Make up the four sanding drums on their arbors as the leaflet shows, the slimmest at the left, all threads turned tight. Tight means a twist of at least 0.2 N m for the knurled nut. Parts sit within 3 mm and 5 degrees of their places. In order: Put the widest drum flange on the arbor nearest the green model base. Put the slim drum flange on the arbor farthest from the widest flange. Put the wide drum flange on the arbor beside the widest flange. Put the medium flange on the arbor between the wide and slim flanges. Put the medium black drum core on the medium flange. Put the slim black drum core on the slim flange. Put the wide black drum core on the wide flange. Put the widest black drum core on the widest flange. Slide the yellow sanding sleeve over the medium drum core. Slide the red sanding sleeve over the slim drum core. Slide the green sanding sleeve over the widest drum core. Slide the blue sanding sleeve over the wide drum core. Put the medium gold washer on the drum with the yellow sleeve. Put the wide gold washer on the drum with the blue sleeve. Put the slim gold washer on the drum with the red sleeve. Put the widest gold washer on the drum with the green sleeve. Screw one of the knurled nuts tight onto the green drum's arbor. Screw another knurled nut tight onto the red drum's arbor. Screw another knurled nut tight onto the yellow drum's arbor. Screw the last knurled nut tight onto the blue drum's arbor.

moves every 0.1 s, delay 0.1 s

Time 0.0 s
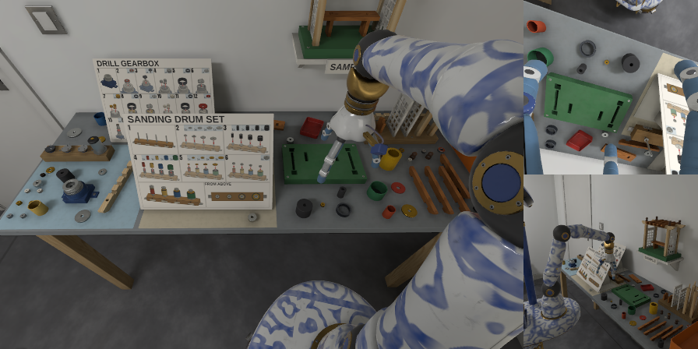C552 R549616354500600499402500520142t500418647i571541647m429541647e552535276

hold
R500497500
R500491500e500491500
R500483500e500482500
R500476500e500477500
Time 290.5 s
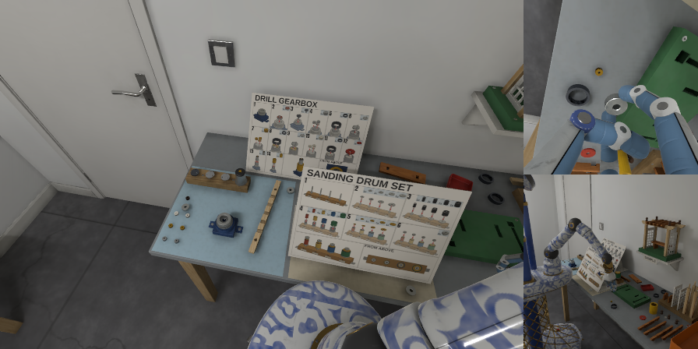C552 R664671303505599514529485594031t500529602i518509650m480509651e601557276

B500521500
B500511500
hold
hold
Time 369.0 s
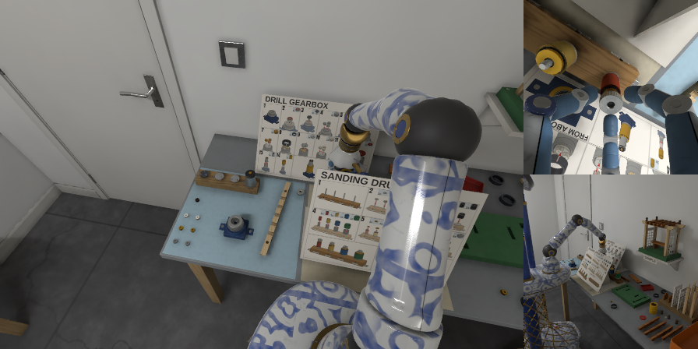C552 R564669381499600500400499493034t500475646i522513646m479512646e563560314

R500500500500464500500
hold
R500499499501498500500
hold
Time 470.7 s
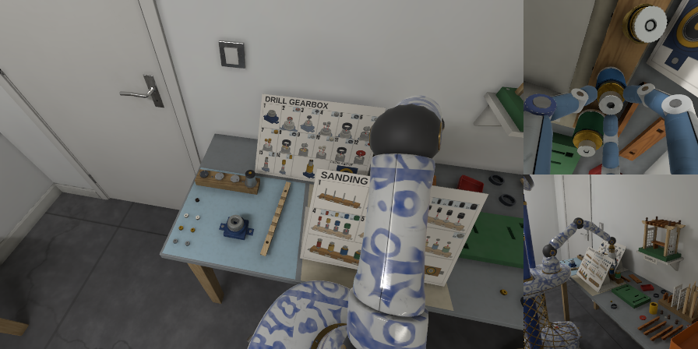C552 R605670374500600500510500599035t500474646i522512646m478512647e557567321

R500499500500439500500
R501499500500439500500
R500499500499439499500
R500499500499440499500e512496493
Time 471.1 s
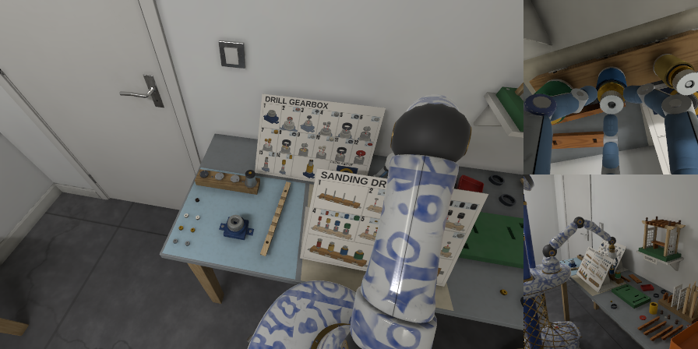C552 R605669374500600500428500570035t500474646i522512646m478512647e564564318

R500500500500440500500
R500500500500453500500
R500499500500476500500
hold
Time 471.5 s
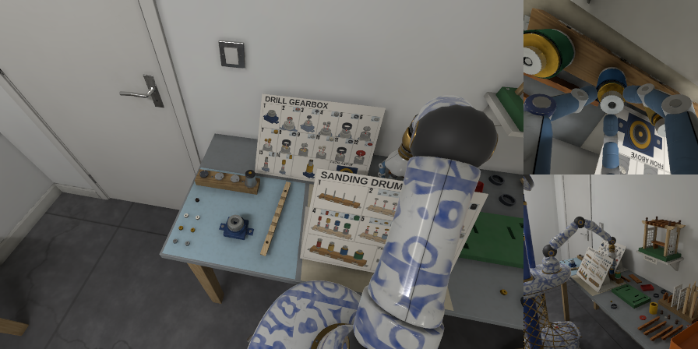C552 R605669374500600501401500512035t500474646i522512646m478512647e568563315

hold
hold
Rt500504501i497499501m505497500
hold
Rt500505500i496498500m505497500
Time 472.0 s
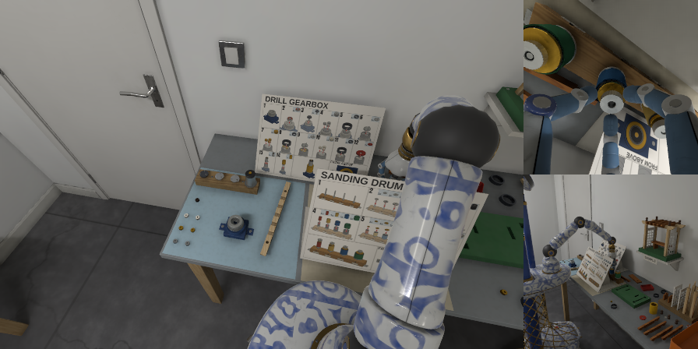C552 R605669374500600501401500512031t500476647i521512647m480511647e568563315

Rt500506500i495497500m505497500
Rt500506500i495497500m503499500
Rt500503500i499500500m501500500
Rt500509495i488493493m513493493
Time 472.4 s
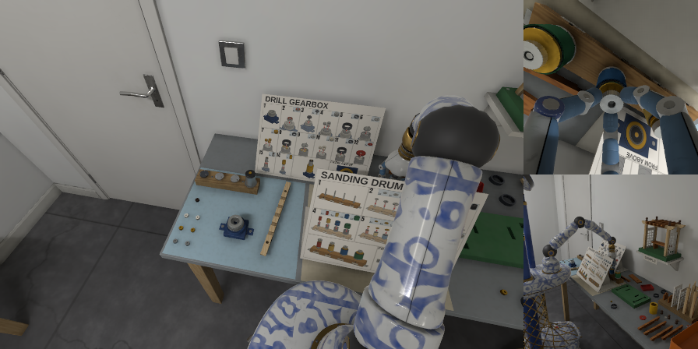C552 R605669374500600501401500512024t500481648i518511648m483510648e568563315

Rt500517490i478487486m523486485
Rt500523486i470483479m531482478
Ri471484480m530484479
R500499500500513500500
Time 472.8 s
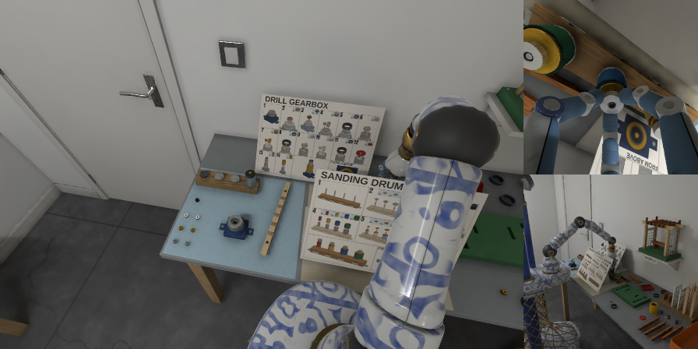C552 R605669374500600501401500512020t500483646i517510646m484508646e568563315

R500499499500536500500t500521488
R500499499500554500500e484503508
R500499500500561500500
R499499500501561500500
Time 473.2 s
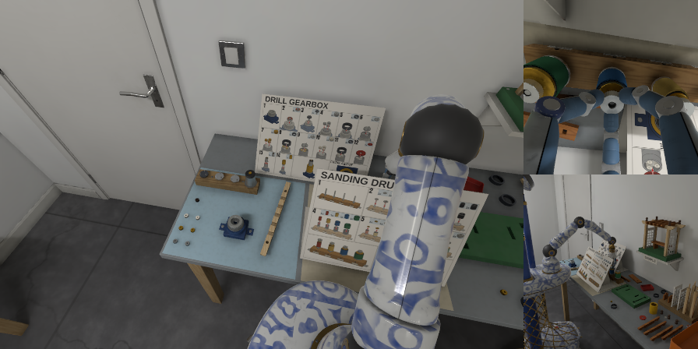C552 R605669374500600500431500572020t500483646i517509646m485509646e563565318

R499499500501560500500
R500499500501560501500
R500499500501561501500e484508509
R499499500500560500500
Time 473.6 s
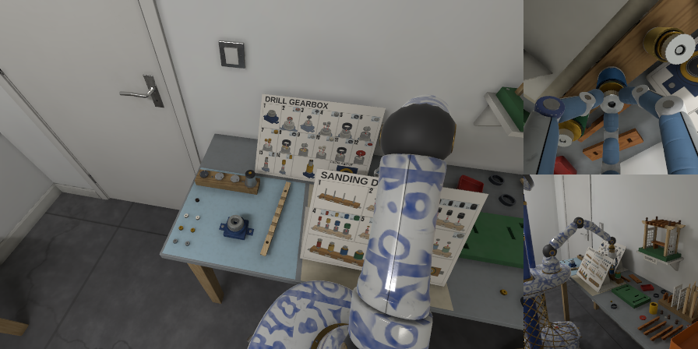C552 R605669374500600501512499599020t500483646i518508646m485509646e557567321

R499499501500560500500i470487480m527483480
R500500501501561500500
R500499501501561500500
R500499501500561500500e486511508
